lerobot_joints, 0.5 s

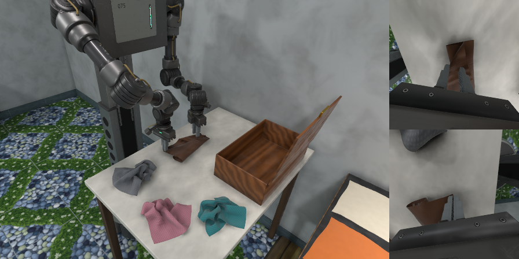R joints 60 0 -121 87 -57 -30 83, 338 -36 26, 3 0 -100, -100 -7 -3, 2. L joints -2 -3 -10 99 -25 -97 -68, 378 146 51, 0 -1 -100, 97 -24 0, 23. Torso joints 945. Base. Camera 1098 -664 822, -55 61 -57, 72 69 4
{"right_j1.pos": 59.9, "right_j2.pos": 0.2, "right_j3.pos": -121.0, "right_j4.pos": 86.9, "right_j5.pos": -57.4, "right_j6.pos": -30.3, "right_j7.pos": 82.8, "right_grip.pos": 2, "left_j1.pos": -2.3, "left_j2.pos": -3.1, "left_j3.pos": -10.5, "left_j4.pos": 98.6, "left_j5.pos": -25.4, "left_j6.pos": -97.4, "left_j7.pos": -68.5, "left_grip.pos": 21, "t1.pos": 944.9, "forward.pos": 0.0, "left.pos": 0.0, "turn_left.pos": 0.0}

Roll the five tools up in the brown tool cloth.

{"right_j1.pos": 60.0, "right_j2.pos": 0.2, "right_j3.pos": -121.0, "right_j4.pos": 86.9, "right_j5.pos": -57.4, "right_j6.pos": -30.2, "right_j7.pos": 82.8, "right_grip.pos": 0, "left_j1.pos": -1.8, "left_j2.pos": -4.5, "left_j3.pos": -11.4, "left_j4.pos": 103.2, "left_j5.pos": -21.7, "left_j6.pos": -103.0, "left_j7.pos": -61.9, "left_grip.pos": 28, "t1.pos": 944.9, "forward.pos": 0.0, "left.pos": 0.0, "turn_left.pos": 0.0}
